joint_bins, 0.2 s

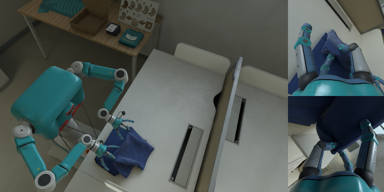R joints 83 50 -82 121 -159 83 -81, 557 -137 152, 88 1 -48, 48 0 88, 1, tips 0 -4 119, 75 0 122, 0 10 119, -76 0 121. L joints 92 37 -88 113 -154 88 106, 558 71 153, 88 1 -48, 48 0 88, 0, tips 0 11 121, 75 0 122, 0 -2 117, -76 0 122. Torso joints 335. Base. Camera 792 -393 1392, -17 52 -84, 91 41 7

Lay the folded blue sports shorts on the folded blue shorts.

125 126 126 135 130 136 131 0 128 128 128 128 128 128 128 128 128 128 128 128 124 127 127 137 127 135 132 0 128 128 128 128 128 128 128 128 128 128 128 128 128 128 128 128
